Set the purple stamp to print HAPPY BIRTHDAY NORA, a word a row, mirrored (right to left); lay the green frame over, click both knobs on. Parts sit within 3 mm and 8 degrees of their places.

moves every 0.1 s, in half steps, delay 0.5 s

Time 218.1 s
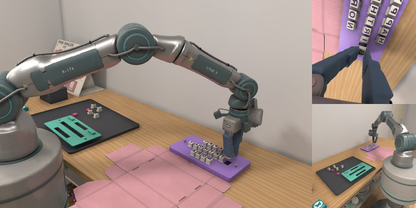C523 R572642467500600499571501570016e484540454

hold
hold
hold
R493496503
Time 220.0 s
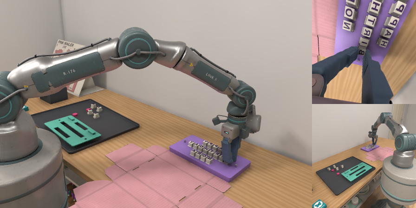C523 R571648467500600499571501571016e485544454

R497498500500500500506
hold
hold
hold
hold
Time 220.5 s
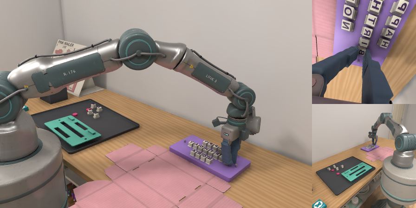C523 R571649467500600499571500571016e486544454

hold
hold
R497494500
R499490502
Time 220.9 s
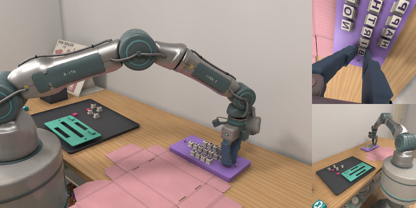C523 R572649468500600499571500571022e486544454

R499480502
R493468503
R477452508500494500500
R456444518500488500500
R423452529501482498500
R398466541501476498526
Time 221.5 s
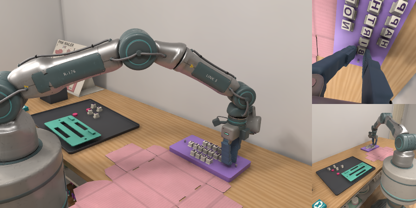C523 R572648468500600499571501571022e485544454

R385480546501472498500
R385488546502468501500
R385494546502466501500
R383496548503464500500
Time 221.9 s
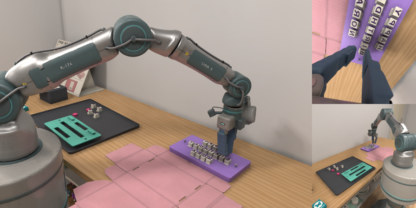C523 R563638471501600499565500576022e479529456

R383496548503462500500
R385496546503460502500
R385498546503458502500
R385498546503458502500
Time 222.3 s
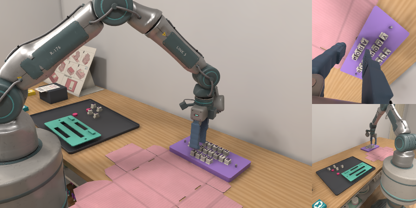C523 R539636481502600501546498589048e465511460

R385498546503456502500
R386498547503456502500
R386498547503458502500
R385498546503458502500
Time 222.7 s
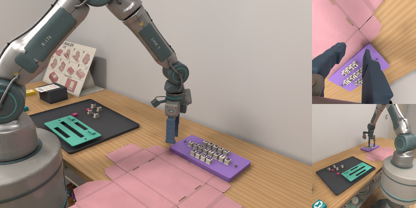C523 R514636491502600503517496598048e452501464

R385498546503458502500
R386496547503460502500
R386498547504462505500
R385500546504464505500
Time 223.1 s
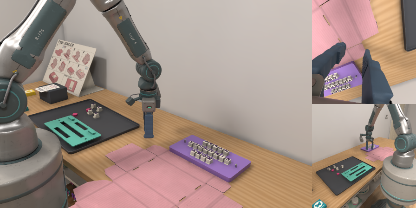C523 R489636501500600506485495599048e441494469

R386502547503466502500
R387506546503470502500
R396514544502474504500
R409520539502480504500
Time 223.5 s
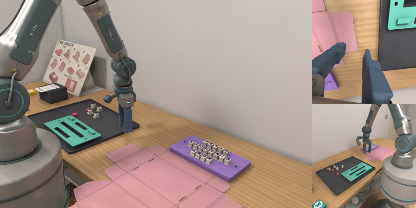C523 R464636511498600507456493590048e429490474

R436526528502486504500
R462528515500492503500
R485522507502496501500
R496514502
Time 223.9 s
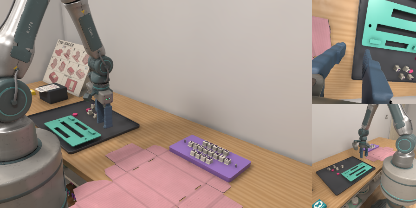C523 R440638521495600507437491577048e419489480

hold
R498500499
hold
hold
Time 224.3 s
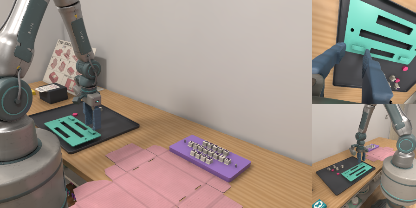C523 R431644525494600507431491572048e417492487

R501498498
hold
hold
R500498497
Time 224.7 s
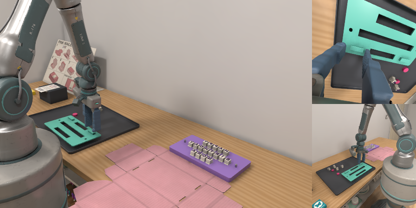C523 R431644525493600507431490572048e417492488

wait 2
R501498496
hold
R501498496
hold
R501498498
hold
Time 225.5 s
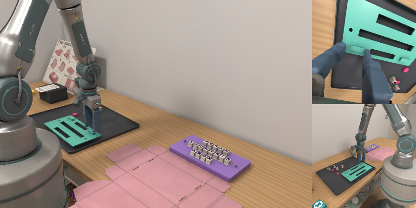C523 R431645525493600507431490572048e417493488

R498500499
R494502498
R491506499
R496510499
R500512497
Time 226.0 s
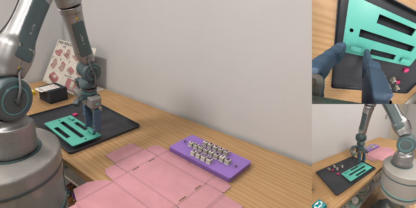C523 R431645525493600507431490572048e418493488

R501514498
R500512497
R500508497
R500504497
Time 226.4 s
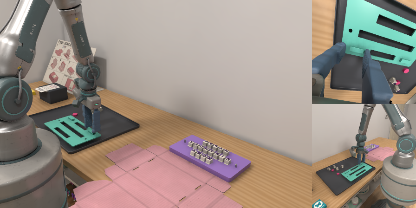C523 R430646525493600507431490572048e418494490

hold
hold
R498498499500500500460
R500498497500500500460
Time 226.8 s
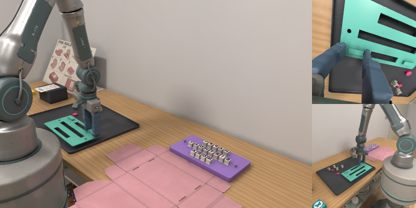C523 R430649525493600507431490572048e419496492

R500498497500500500460
R500498497500500500461
hold
hold
